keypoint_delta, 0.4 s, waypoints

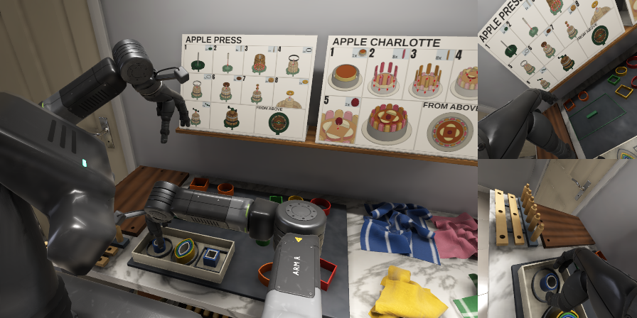R -243 582 608, -2 100 0, -46 -1 89, 46, tips 15 16 124, 24 78 125, 6 78 125, -9 40 61, -22 40 54. L -178 299 716, 0 100 0, -30 0 -95, 96, tips 15 12 123, 23 -106 124, 6 -106 125, -10 -40 66, -21 -39 60. Base. Camera 1505, -1 48 88, 100 2 0

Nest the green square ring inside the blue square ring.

R542467522498501496502500508t500500500i500500500m500500500r500500503l501499505 L500501500t500500500i500500500r500500500l500500500 B500500500
